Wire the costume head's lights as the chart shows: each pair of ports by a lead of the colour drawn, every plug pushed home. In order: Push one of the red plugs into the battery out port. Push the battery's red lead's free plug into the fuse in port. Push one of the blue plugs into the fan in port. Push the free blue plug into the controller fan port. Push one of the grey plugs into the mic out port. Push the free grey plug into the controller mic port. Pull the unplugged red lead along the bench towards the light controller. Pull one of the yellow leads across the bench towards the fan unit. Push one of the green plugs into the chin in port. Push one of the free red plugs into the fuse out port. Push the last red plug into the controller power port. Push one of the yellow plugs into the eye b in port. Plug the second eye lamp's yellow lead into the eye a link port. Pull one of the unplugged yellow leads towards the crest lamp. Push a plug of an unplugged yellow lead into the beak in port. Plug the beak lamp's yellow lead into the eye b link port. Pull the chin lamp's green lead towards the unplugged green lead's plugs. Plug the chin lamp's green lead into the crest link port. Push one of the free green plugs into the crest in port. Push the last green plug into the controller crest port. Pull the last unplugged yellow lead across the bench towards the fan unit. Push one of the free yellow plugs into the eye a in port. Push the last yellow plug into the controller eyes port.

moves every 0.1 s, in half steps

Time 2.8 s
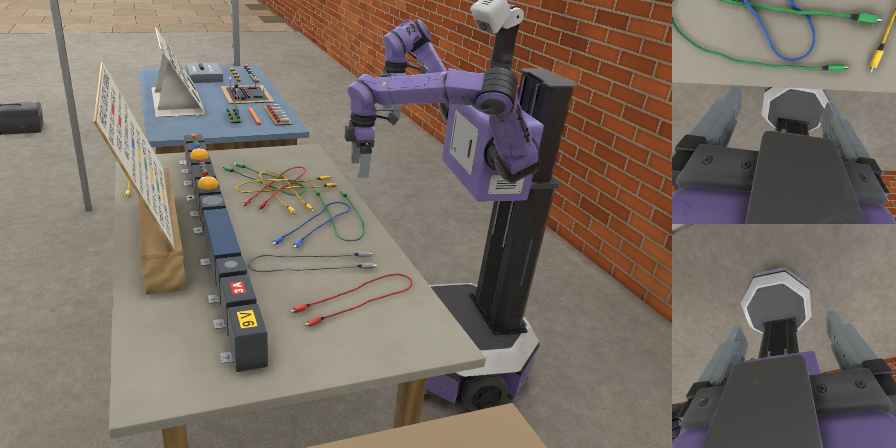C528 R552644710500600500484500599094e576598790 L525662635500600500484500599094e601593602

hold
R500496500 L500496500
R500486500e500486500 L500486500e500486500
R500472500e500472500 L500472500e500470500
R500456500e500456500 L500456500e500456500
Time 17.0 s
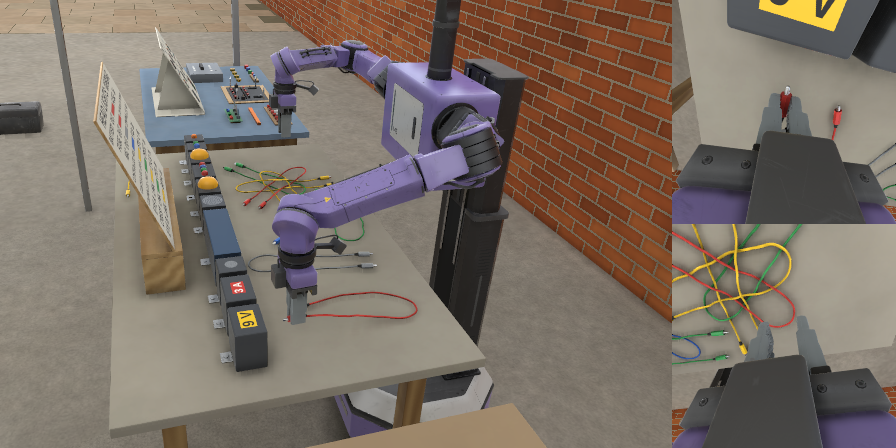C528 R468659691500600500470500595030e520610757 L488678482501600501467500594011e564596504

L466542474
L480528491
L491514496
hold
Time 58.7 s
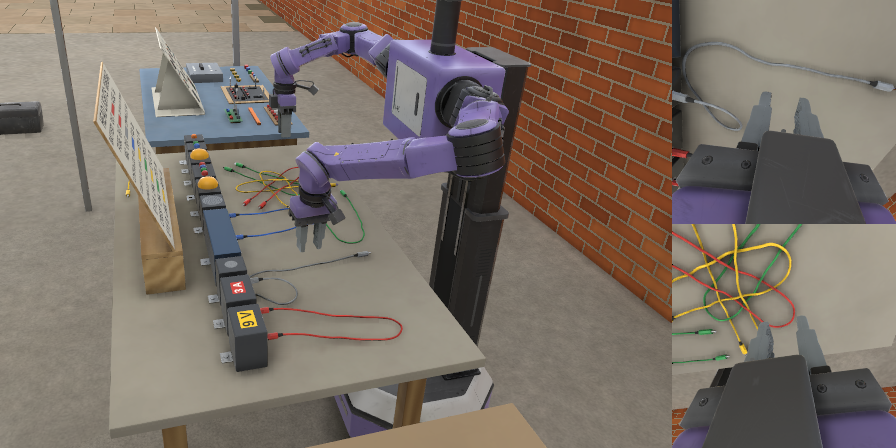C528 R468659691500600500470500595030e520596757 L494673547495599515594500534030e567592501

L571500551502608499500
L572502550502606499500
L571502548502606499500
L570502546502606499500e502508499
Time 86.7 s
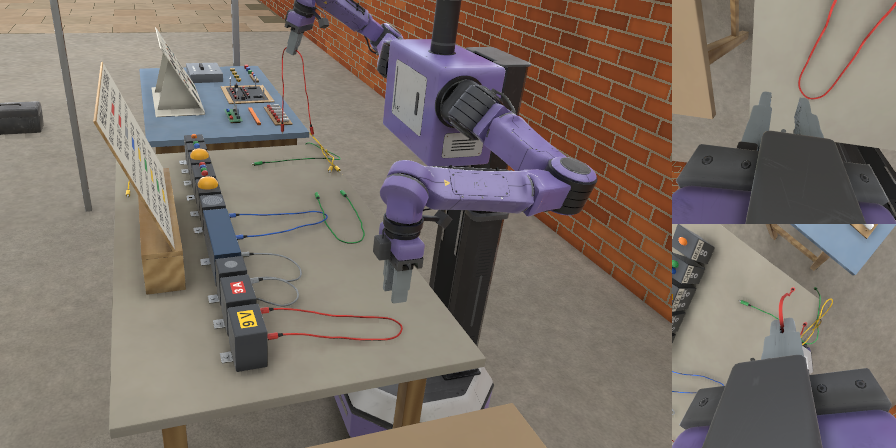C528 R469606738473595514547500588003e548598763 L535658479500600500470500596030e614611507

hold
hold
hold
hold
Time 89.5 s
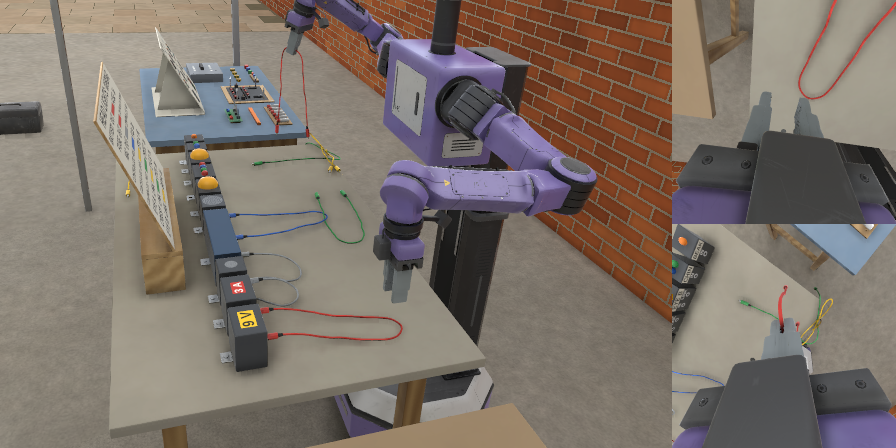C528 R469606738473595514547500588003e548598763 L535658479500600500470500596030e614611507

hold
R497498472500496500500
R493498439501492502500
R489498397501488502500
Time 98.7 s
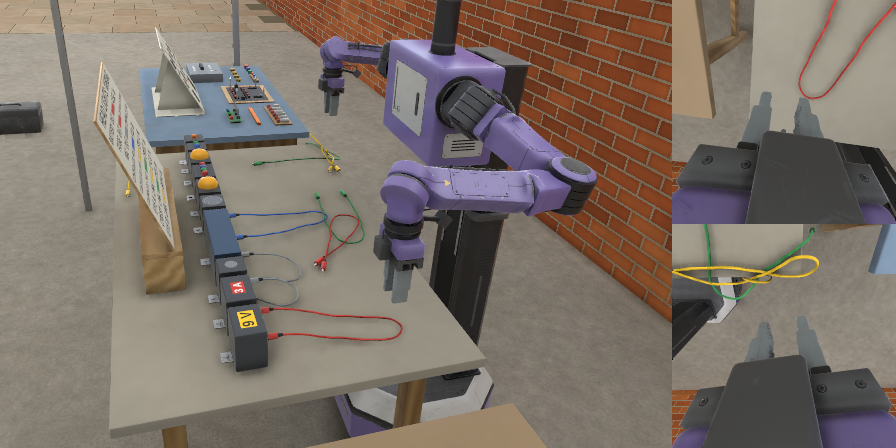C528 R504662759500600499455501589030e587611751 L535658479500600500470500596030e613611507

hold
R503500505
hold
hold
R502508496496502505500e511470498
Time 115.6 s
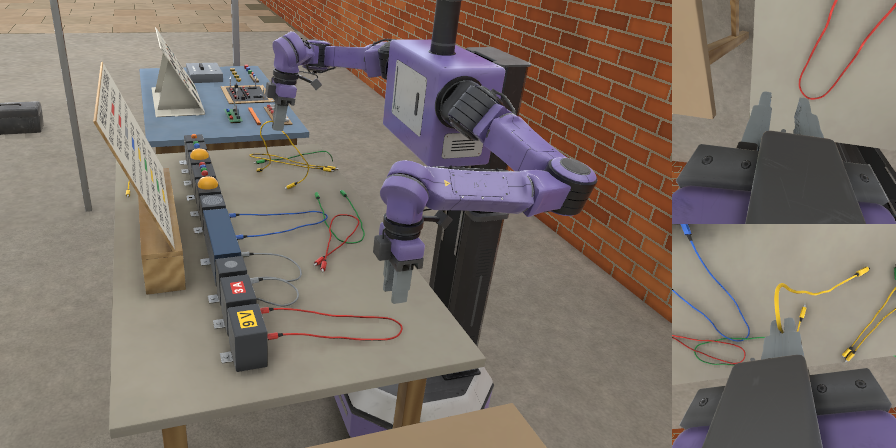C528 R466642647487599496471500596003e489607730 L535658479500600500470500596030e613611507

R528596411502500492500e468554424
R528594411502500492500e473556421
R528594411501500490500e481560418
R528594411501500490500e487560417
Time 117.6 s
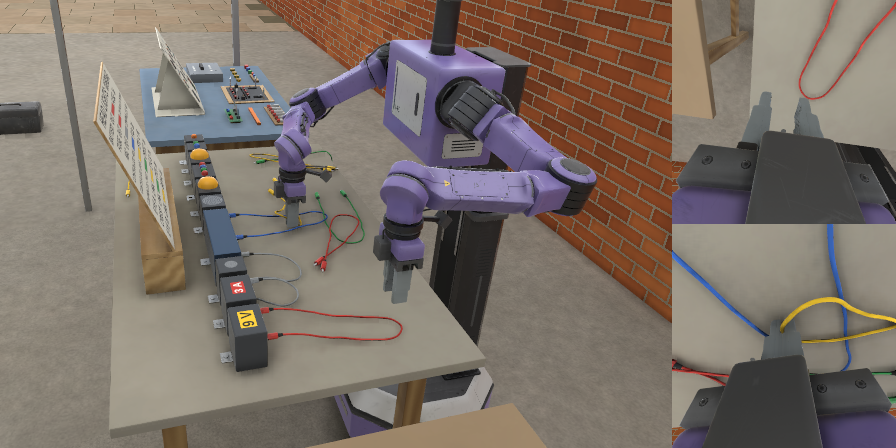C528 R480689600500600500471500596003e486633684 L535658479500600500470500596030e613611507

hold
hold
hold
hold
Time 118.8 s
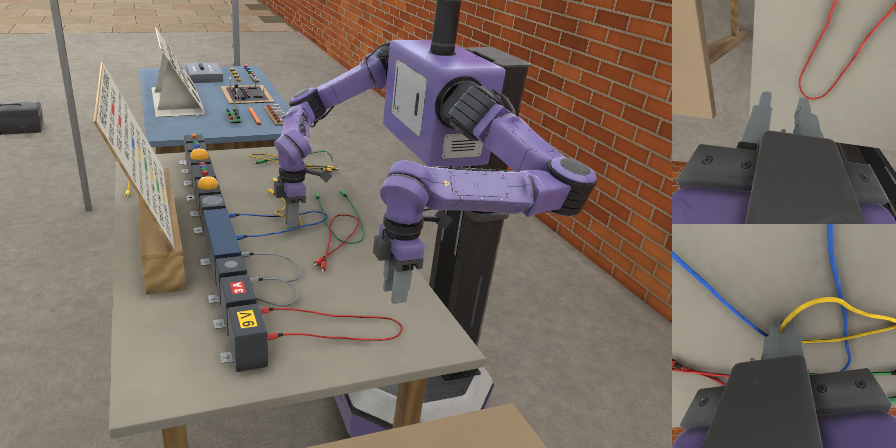C528 R480689600500600500471500596003e486633684 L535658479500600500470500596030e613611507

hold
hold
hold
hold
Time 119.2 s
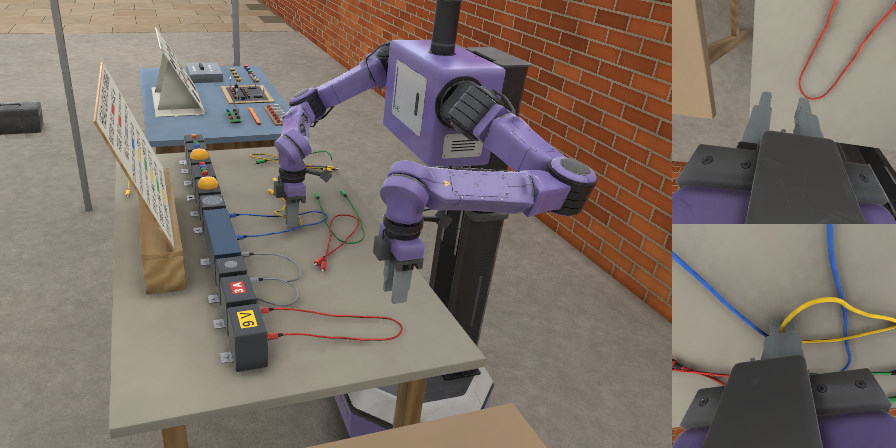C528 R480689600500600500471500596003e486633684 L535658479500600500470500596030e613611507

hold
hold
hold
hold
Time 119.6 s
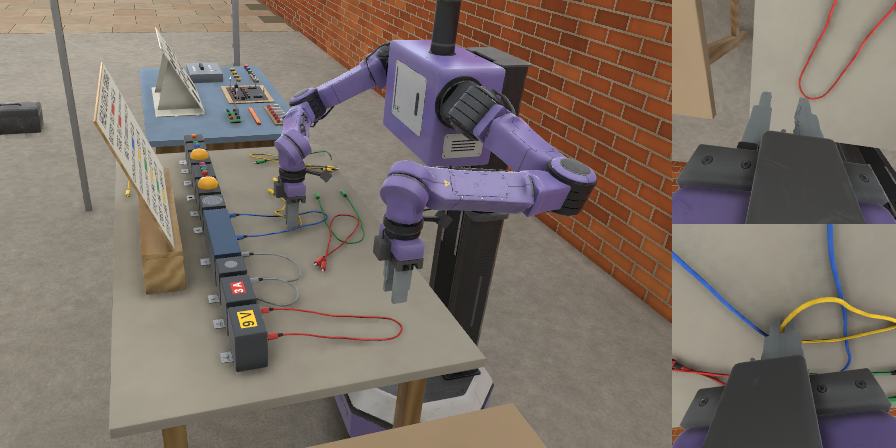C528 R480689600500600500471500596003e486633684 L535658479500600500470500596030e613611507

hold
hold
hold
hold
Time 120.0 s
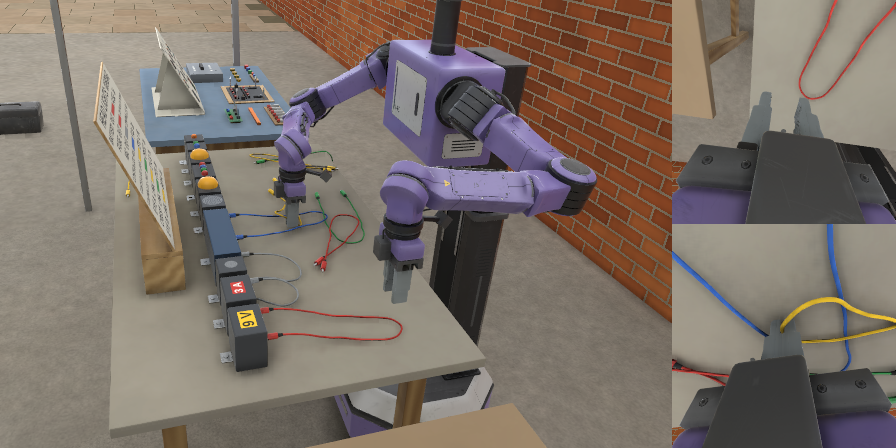C528 R480689600500600500471500596003e486633684 L535658479500600500470500596030e613611507

hold
hold
hold
hold
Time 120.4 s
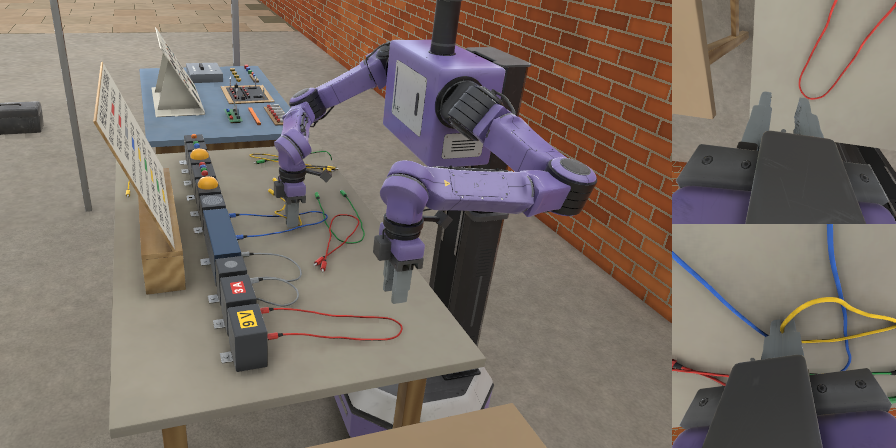C528 R480689600500600500471500596003e486633684 L535658479500600500470500596030e613611507

hold
hold
hold
hold
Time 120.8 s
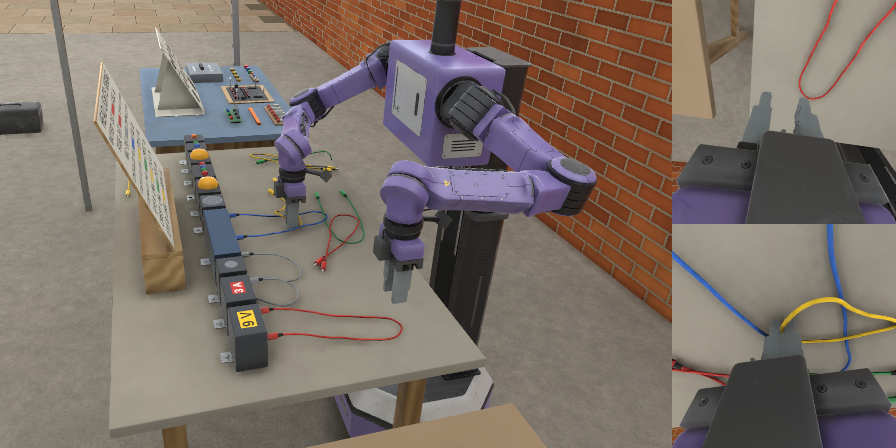C528 R480689600500600500471500596003e486633684 L535658479500600500470500596030e613611507

hold
hold
hold
hold
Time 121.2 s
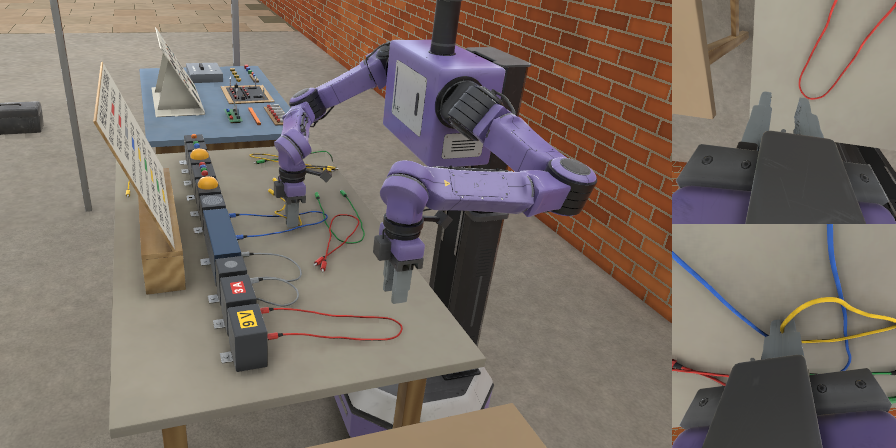C528 R480689600500600500471500596003e486633684 L535658479500600500470500596030e613611507

hold
hold
hold
R500500500500500500524
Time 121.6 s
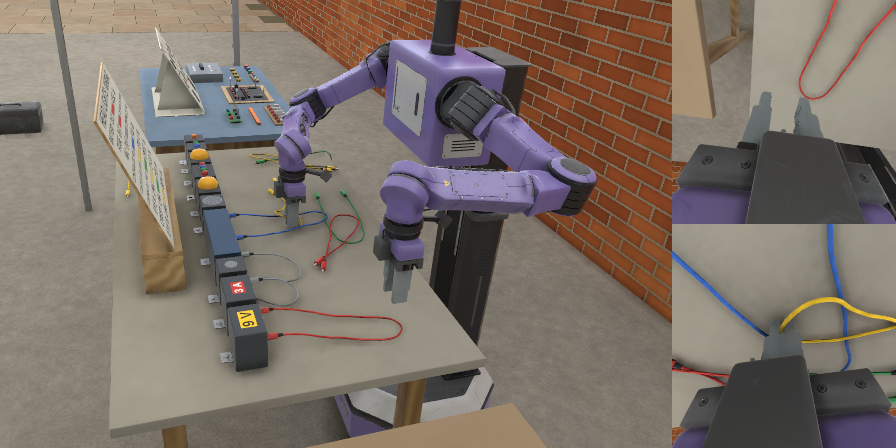C528 R480689600500600500471500596003e486633684 L535658479500600500470500596030e613611507

R500498500
R500496500
R500488500
R501464502
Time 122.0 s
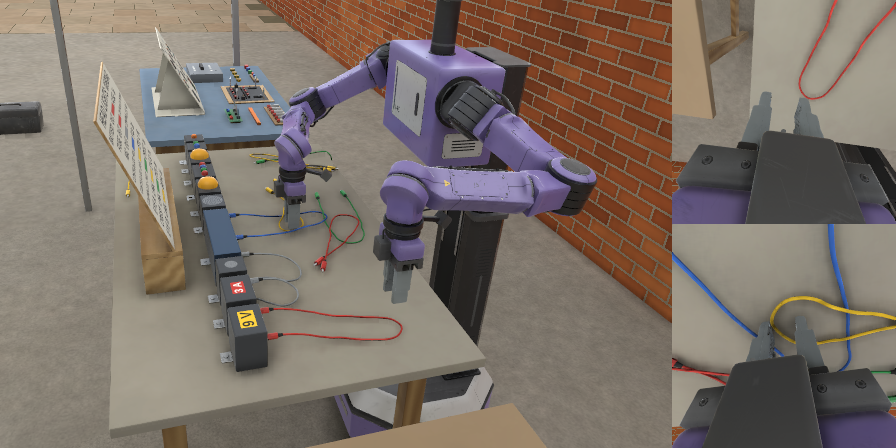C528 R480688600500600500471500596027e486633684 L535658479500600500470500596030e613611507

R498436508e484470505
R488418538500498500500e480462536
R476420576e483462571
R464446618500496500500e492470610
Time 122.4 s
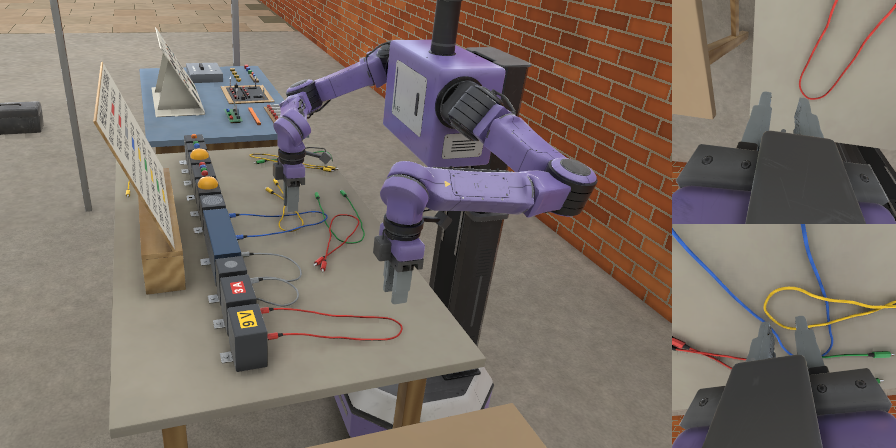C528 R479678603500600499470501595027e483627690 L535658479500600500470500596030e613611507

R455474645502496499500e509482637
R452498660502494499500e526490646
R452504663502494499500e541490644
R452504663503494501500e552484639
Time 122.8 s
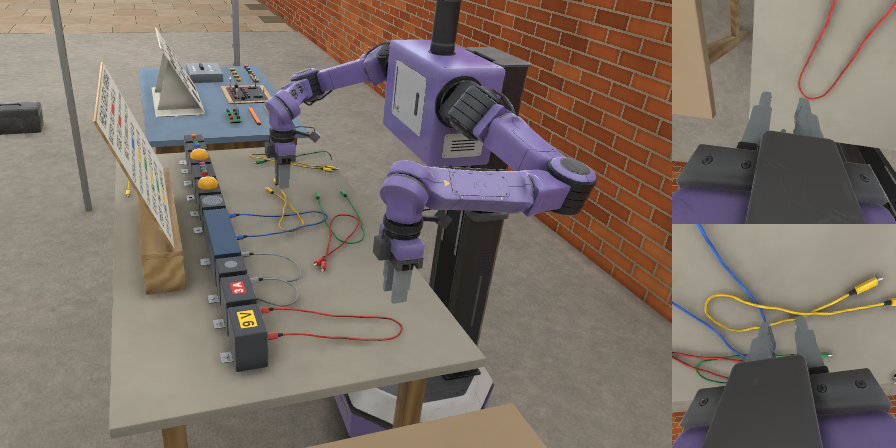C528 R470673631500600499467501594027e486624714 L535658479500600500470500596030e613611507

R450504664503494501500e560478630
R451504666502494499500e568470623
R451506666502494499503e573464612
R451504666502494499500e574458598
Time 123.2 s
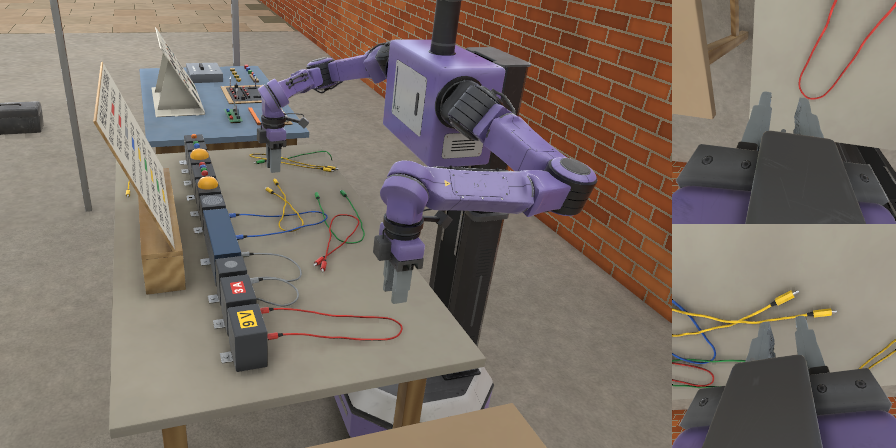C528 R463673656500600499464501593028e497620736 L535658479500600500470500596030e613611507

R450504664
R452502663501496502500
R451502661501494502500
R453502653
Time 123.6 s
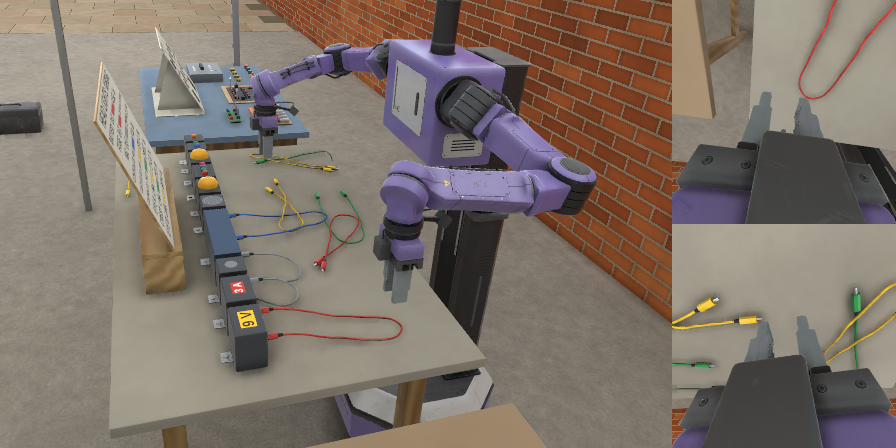C528 R453674688500600499461500592030e510610750 L535658479500600500470500596030e613611507

R457502641502494499500
R466502610
R477500577
R488500542
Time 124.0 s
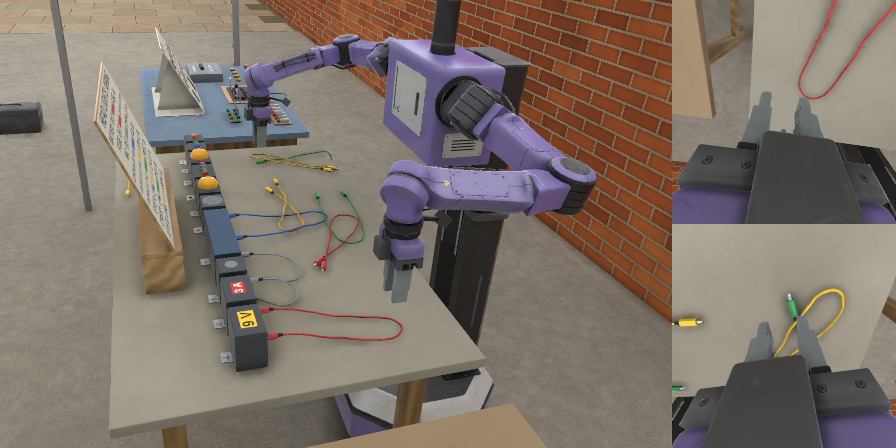C528 R447674709500600500458500591030e516605754 L535658479500600500470500596030e613611507

R495500519
hold
hold
hold
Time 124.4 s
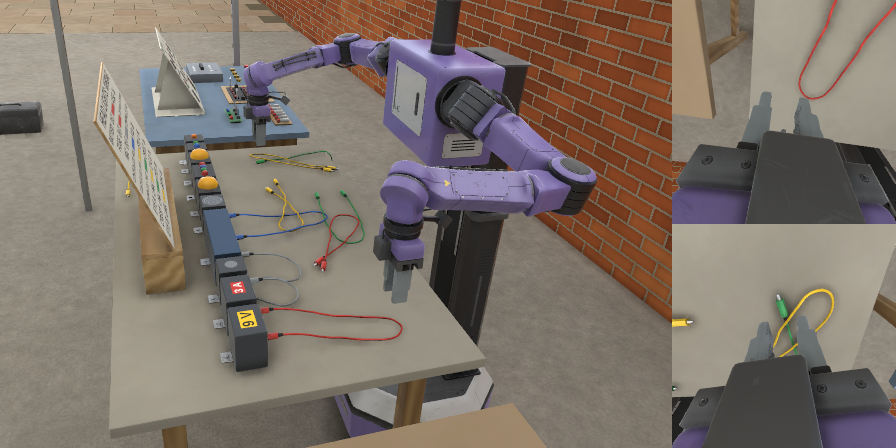C528 R446674711500600500458500591030e516604754 L535658479500600500470500596030e613611507

hold
hold
hold
hold
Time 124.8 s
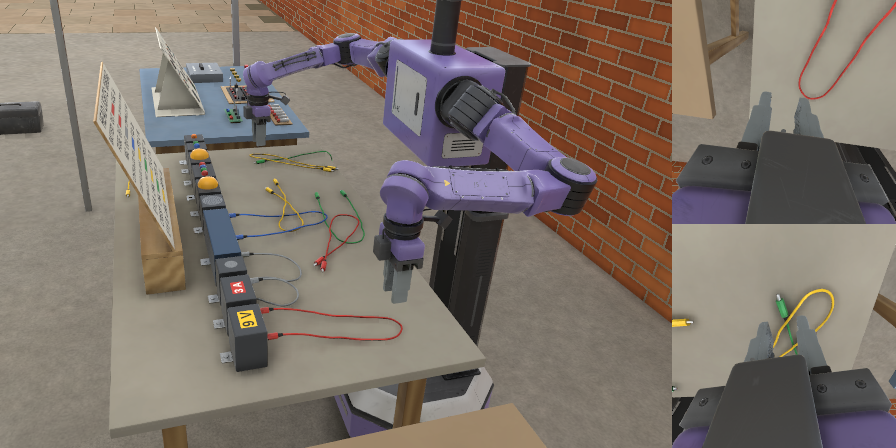C528 R446674711500600500458500591030e516604754 L535658479500600500470500596030e613611507

hold
hold
hold
hold
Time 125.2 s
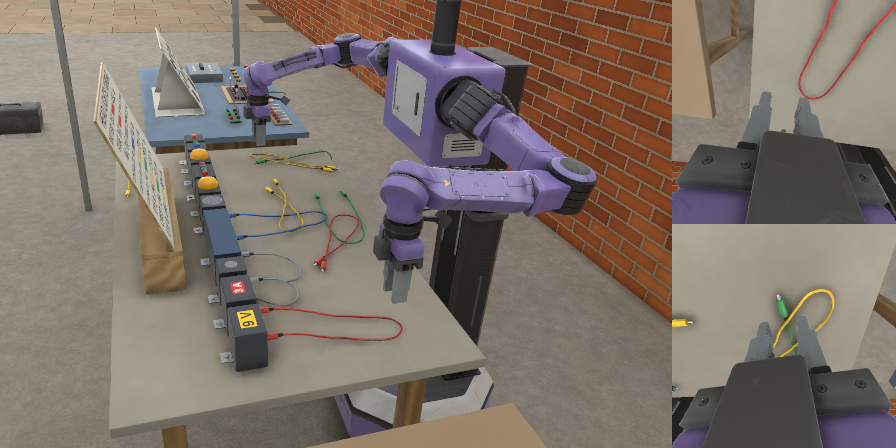C528 R446674711500600500458500591030e516604754 L535658479500600500470500596030e613611507

hold
hold
hold
hold
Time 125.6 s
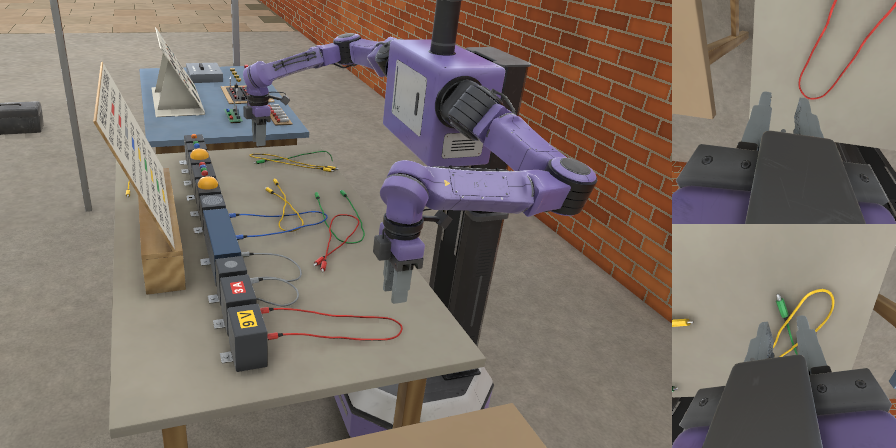C528 R446674711500600500458500591030e516604754 L535658479500600500470500596030e613611507

hold
hold
hold
hold
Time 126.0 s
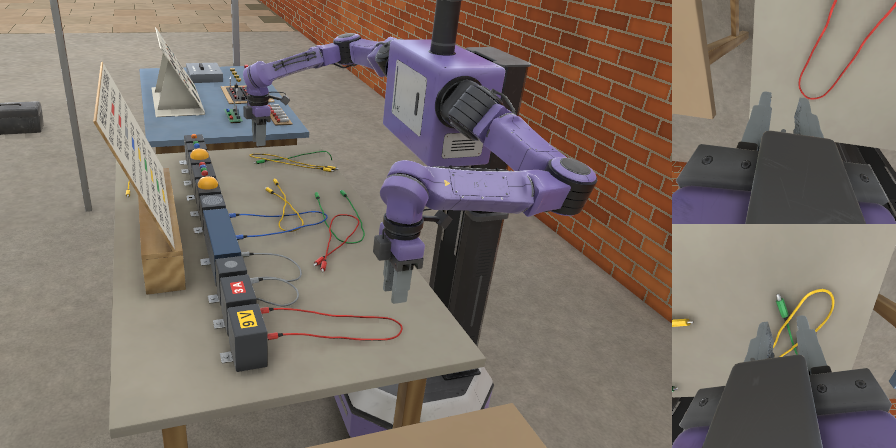C528 R446674711500600500458500591030e516604754 L535658479500600500470500596030e613611507

hold
hold
hold
hold
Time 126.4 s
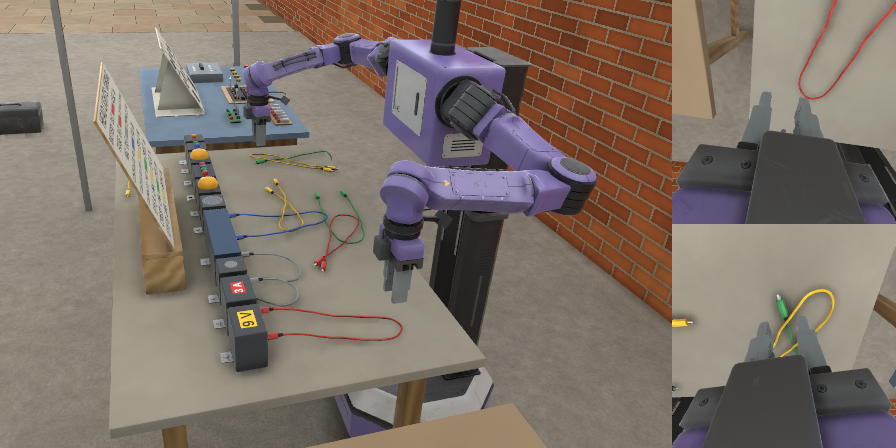C528 R446674711500600500458500591030e516604754 L535658479500600500470500596030e613611507

hold
hold
hold
hold
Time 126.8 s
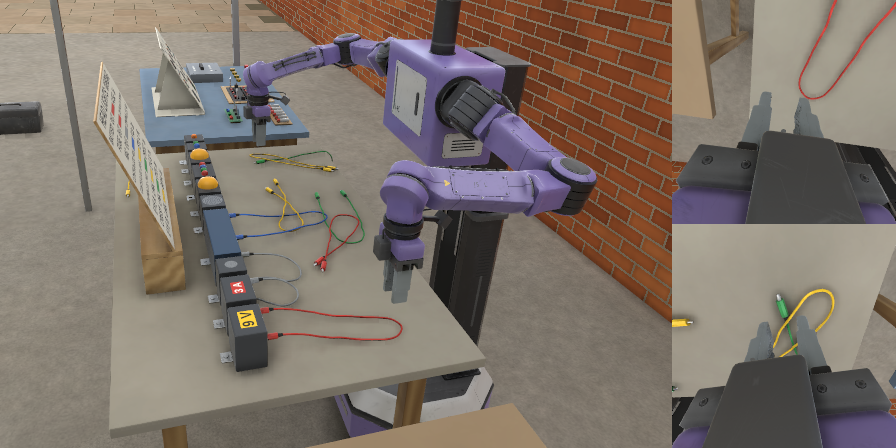C528 R446674711500600500458500591030e516604754 L535658479500600500470500596030e613611507

hold
hold
hold
hold
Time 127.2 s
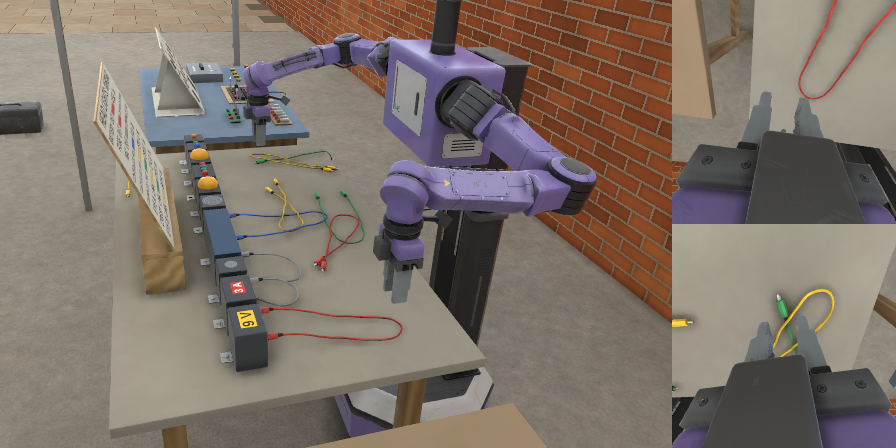C528 R446674711500600500458500591030e516604754 L535658479500600500470500596030e613611507

hold
hold
hold
hold
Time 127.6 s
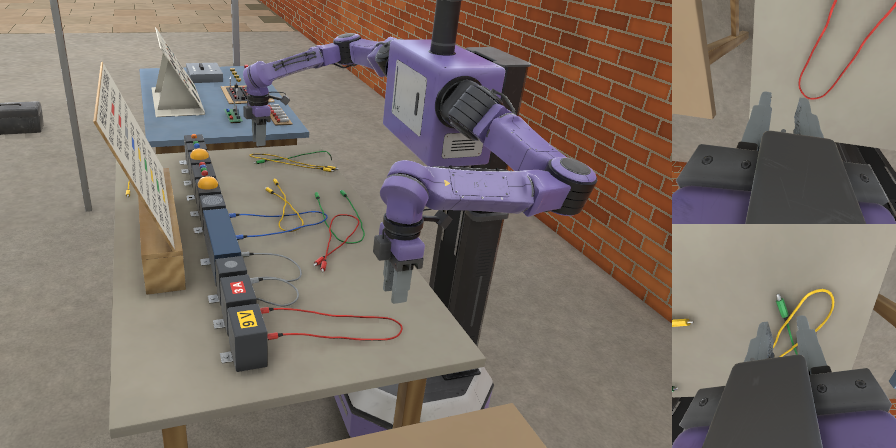C528 R446674711500600500458500591030e516604754 L535658479500600500470500596030e613611507

hold
hold
hold
hold
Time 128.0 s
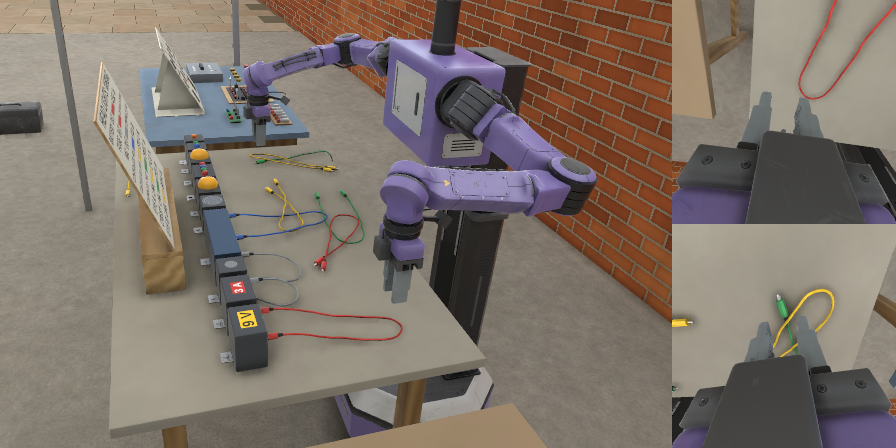C528 R446674711500600500458500591030e516604754 L535658479500600500470500596030e613611507

hold
hold
hold
hold
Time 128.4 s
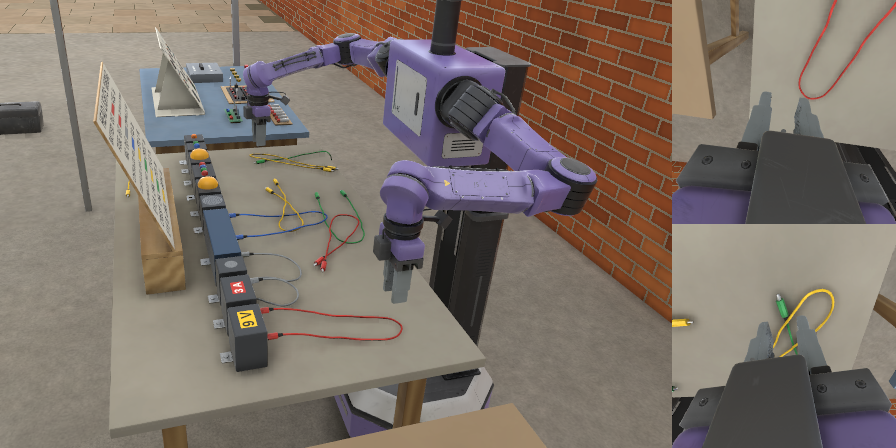C528 R446674711500600500458500591030e516604754 L535658479500600500470500596030e613611507

hold
hold
hold
hold
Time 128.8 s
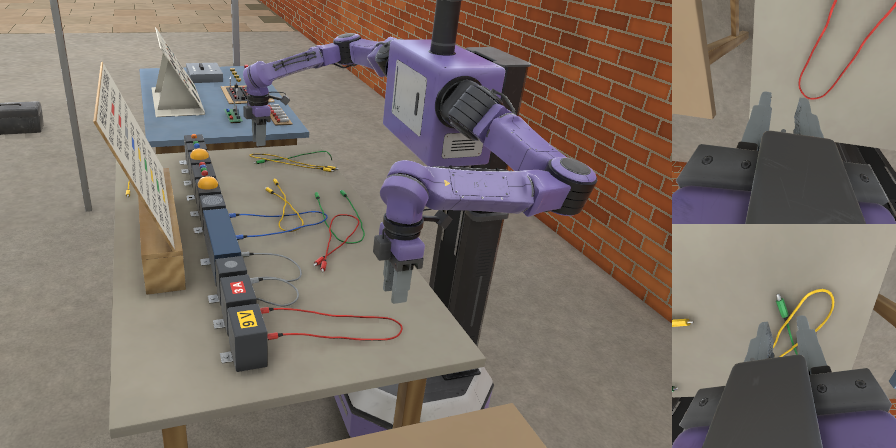C528 R446674711500600500458500591030e516604754 L535658479500600500470500596030e613611507

hold
hold
hold
hold
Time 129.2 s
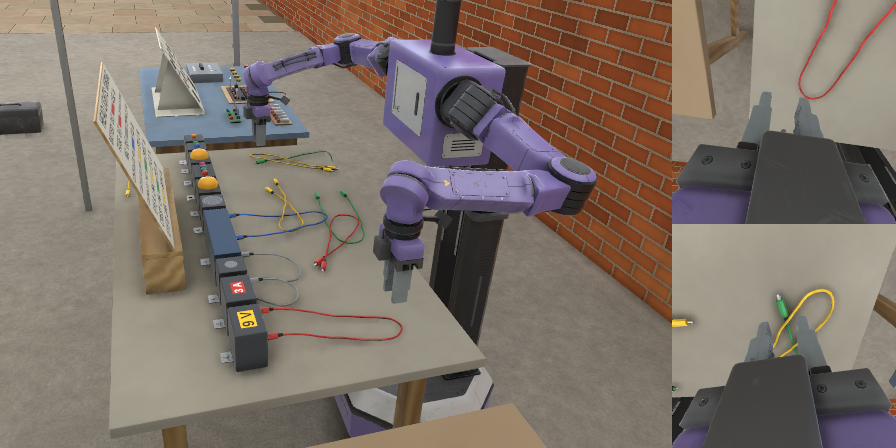C528 R446674711500600500458500591030e516604754 L535658479500600500470500596030e613611507

hold
hold
hold
hold
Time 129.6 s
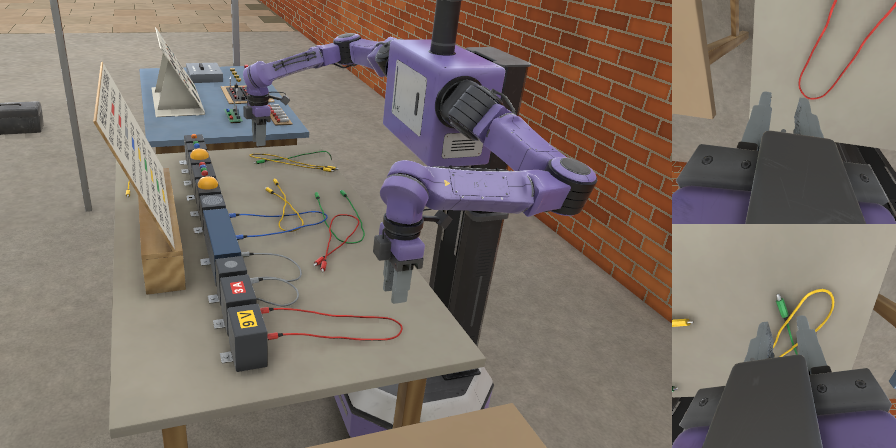C528 R446674711500600500458500591030e516604754 L535658479500600500470500596030e613611507

hold
hold
hold
hold
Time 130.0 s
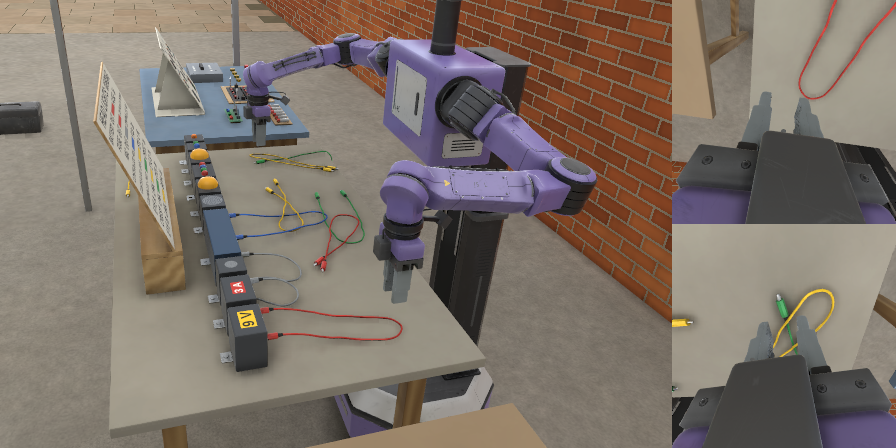C528 R446674711500600500458500591030e516604754 L535658479500600500470500596030e613611507

hold
hold
hold
hold
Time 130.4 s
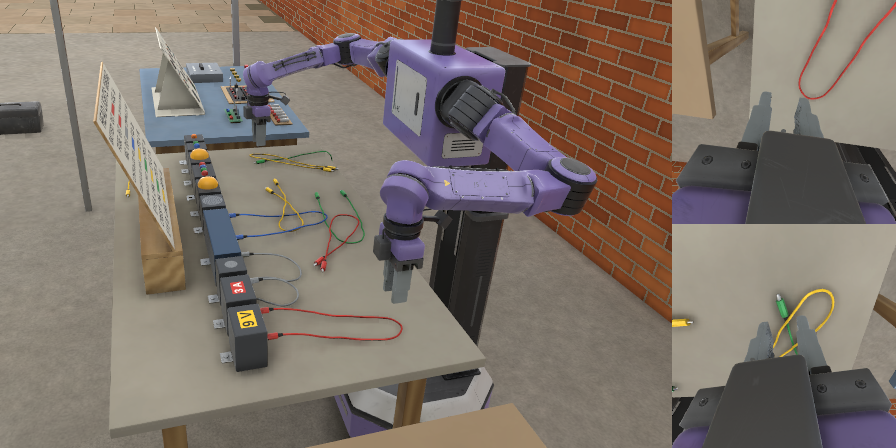C528 R446674711500600500458500591030e516604754 L535658479500600500470500596030e613611507

hold
hold
hold
hold
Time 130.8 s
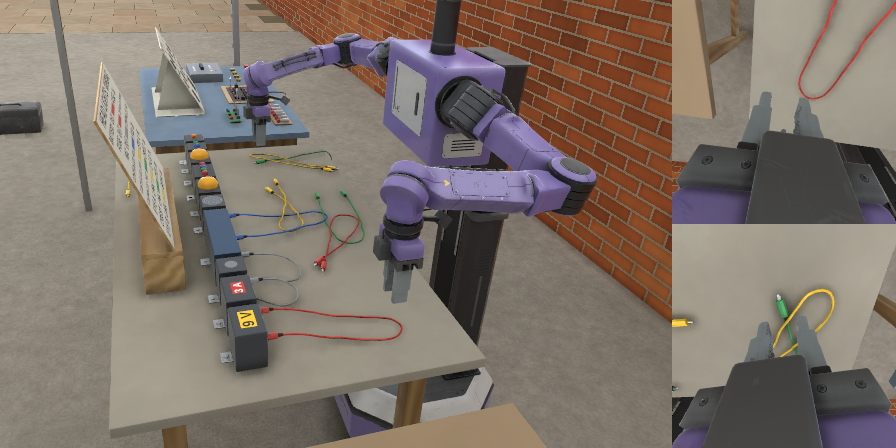C528 R446674711500600500458500591030e516604754 L535658479500600500470500596030e613611507

hold
hold
hold
hold
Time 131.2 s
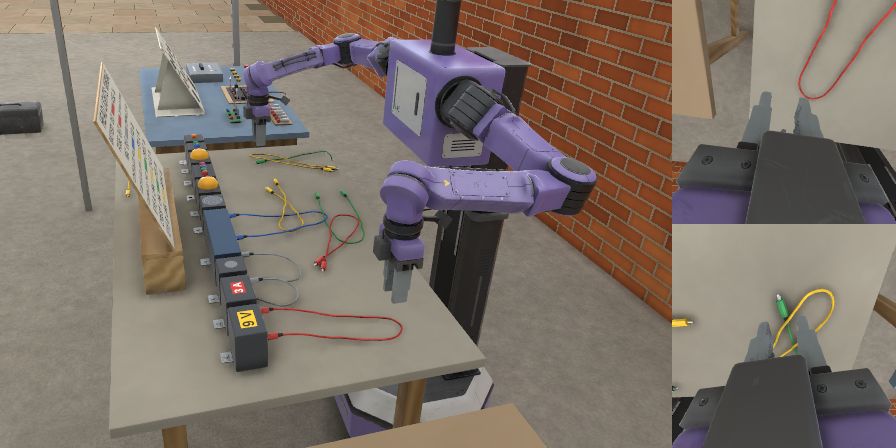C528 R446674711500600500458500591030e516604754 L535658479500600500470500596030e613611507

hold
hold
hold
hold
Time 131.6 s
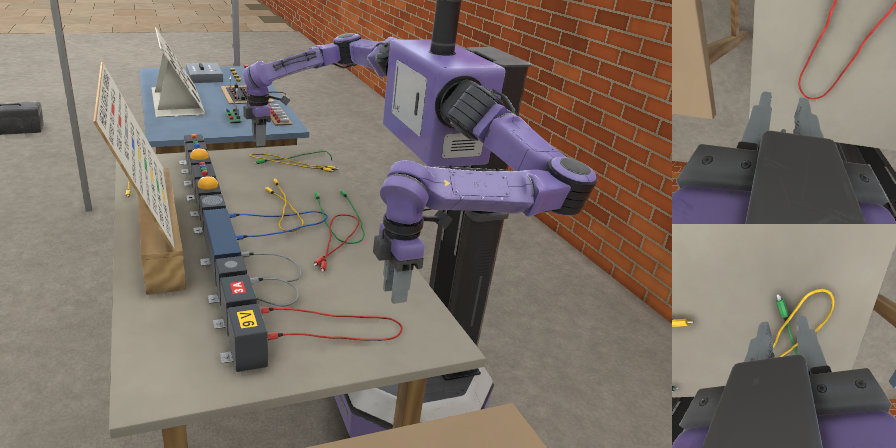C528 R446674711500600500458500591030e516604754 L535658479500600500470500596030e613611507

hold
hold
R499504498498498501500
R497518490498490501500
